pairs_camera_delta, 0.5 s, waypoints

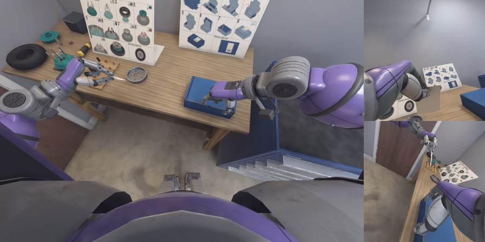R 123 -51 455, -4 39 92, -88 -44 14, 45, tips 15 6 124, 15 87 126, 6 44 74, -10 41 66. L -252 -159 422, 67 -14 73, -17 92 34, 0, tips 16 -39 124, 17 -51 125, 6 -44 67, -10 -42 60. Base. Head 0 66. Camera 537, 0 -41 -91

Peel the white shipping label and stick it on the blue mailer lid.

R: position x=+0 y=+0 z=+0 rotation rx=-0.1 ry=+0.1 rz=+0.0 grip=-1 thumb thumb_x=+0 thumb_y=+0 thumb_z=+0 index index_x=+0 index_y=+0 index_z=+0 middle middle_x=+0 middle_y=+0 middle_z=+0 ring ring_x=+0 ring_y=+0 ring_z=+0 | L: position x=+0 y=+0 z=+0 thumb thumb_x=+0 thumb_y=-2 thumb_z=+0 index index_x=+1 index_y=+3 index_z=-2 middle middle_x=+0 middle_y=+0 middle_z=+0 ring ring_x=+0 ring_y=+0 ring_z=+0 | base forward=-21 left=-48 turn_left=+1.3
